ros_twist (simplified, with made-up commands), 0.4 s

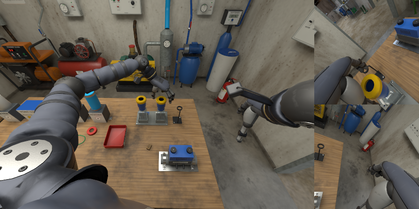R 445 -95 347, 0 0 -100, 100 0 0, 96, tips 15 -12 123, 21 106 124, 4 106 125, -13 107 122, -28 104 102. L 565 246 205, 2 -3 -100, -18 98 -4, 84, tips 15 3 124, 24 -97 126, 6 -96 125, -10 -40 65, -21 -39 59. Base. Camera 121 38 668, 61 33 -72, 47 -88 0

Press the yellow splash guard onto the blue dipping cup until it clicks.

right_twist: {linear: {x: 0.000, y: 0.000, z: 0.000}, angular: {x: 0.00, y: 0.00, z: 0.00}}
right_gripper: {position: 0.096}
right_thumb: {thumb_x: 0.000, thumb_y: 0.000, thumb_z: 0.000}
right_index: {index_x: 0.000, index_y: 0.000, index_z: 0.000}
right_middle: {middle_x: 0.000, middle_y: 0.000, middle_z: 0.000}
right_ring: {ring_x: 0.000, ring_y: 0.000, ring_z: 0.000}
right_little: {little_x: 0.000, little_y: 0.000, little_z: 0.000}
left_twist: {linear: {x: -0.066, y: -0.004, z: 0.103}, angular: {x: 0.02, y: 0.01, z: 0.00}}
left_gripper: {position: 0.085}
left_thumb: {thumb_x: 0.000, thumb_y: 0.000, thumb_z: 0.000}
left_index: {index_x: 0.000, index_y: 0.000, index_z: 0.000}
left_middle: {middle_x: 0.000, middle_y: 0.000, middle_z: 0.000}
left_ring: {ring_x: 0.000, ring_y: 0.000, ring_z: 0.003}
left_little: {little_x: 0.000, little_y: 0.000, little_z: 0.000}
cmd_vel: {linear: {x: 0.000, y: 0.000}, angular: {z: 0.000}}
